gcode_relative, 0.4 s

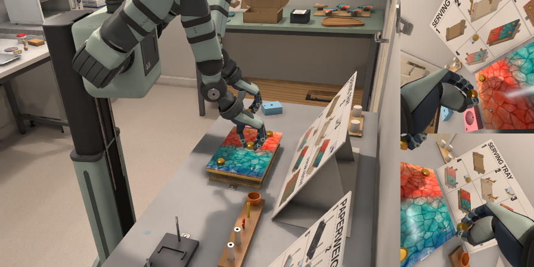R 429 -122 141, -1 -1 -100, 97 22 -1, 17, tips 12 24 104, 17 53 105, 3 53 105, -10 48 102. L 409 85 138, -2 0 -100, -98 -22 2, 17, tips 12 -24 104, 18 -53 105, 3 -53 105, -11 -47 102. Base. Camera 497 -1035 700, -19 85 -49, 98 18 -7

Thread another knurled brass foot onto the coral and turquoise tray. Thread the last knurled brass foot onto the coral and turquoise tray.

T1 G91 G1 X0.7 Y-1.0 Z-8.7 A0.3 B0.3 C35.5 S1.6
T1 M100 (thumb) -0.3 5.0 -2.1
T1 M100 (index) 0.1 -4.1 -2.0
T1 M100 (middle) 0.2 -1.7 -1.3
T2 G91 G1 X-9.0 Y2.5 Z-7.3 A0.4 B-0.6 C35.7 S1.1
T2 M100 (thumb) 2.0 -6.7 -2.9
T2 M100 (index) -0.6 3.2 -1.0
T2 M100 (middle) 1.0 2.8 -1.6
